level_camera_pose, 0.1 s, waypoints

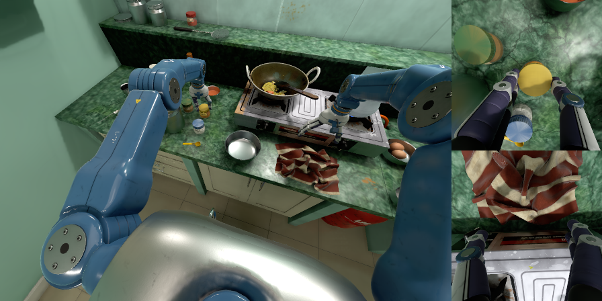R 397 524 409, 0 100 0, -95 0 32, 126, tips 0 -75 146, 12 74 147, -12 74 147. L -139 576 663, -6 99 15, 100 5 4, 52, tips 0 50 153, 12 -20 158, -12 -19 157. Camera 1465, -1 84 54, 100 1 0
R599631352500600500405500532126t500500500i500500500m500500500 L465644416494599515600505504052t500500500i500500500m500500500

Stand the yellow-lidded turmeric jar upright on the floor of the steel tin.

R599631353500600500405500532126 L465644416495599515600505504035t500435491i500509499m500508498
